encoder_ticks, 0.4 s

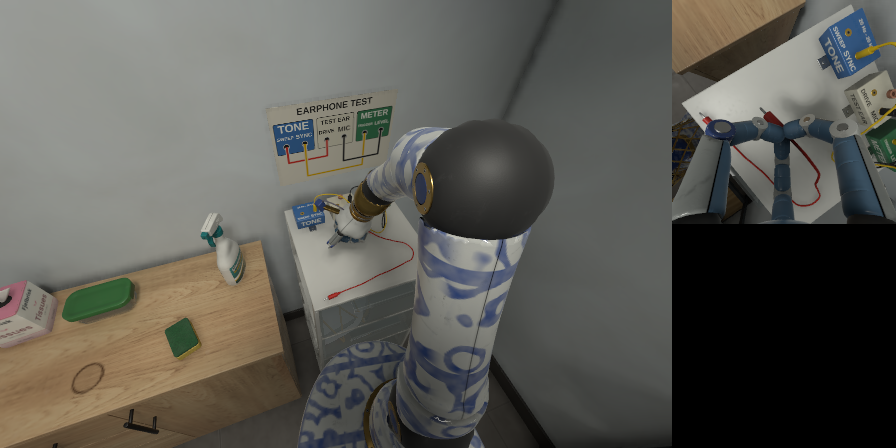R joints -3 13 -6 125 36 32 19, 485 56 107, 28 28 -92, 65 -76 -3, 1, tips 0 -8 129, 9 3 132, -9 2 133. Torso joints 550. Base. Head -9 48. Camera 18 139 692, 66 -10 -74, -16 -99 0
2013,2191,1982,3466,2456,2409,2260,1,0,-8,129,9,3,132,-9,2,133,550,0,0,2048,1946,2595

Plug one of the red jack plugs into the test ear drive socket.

2049,2203,2033,3451,2502,2294,2055,0,0,-5,128,-3,-2,123,3,-2,123,550,0,0,2048,1944,2595
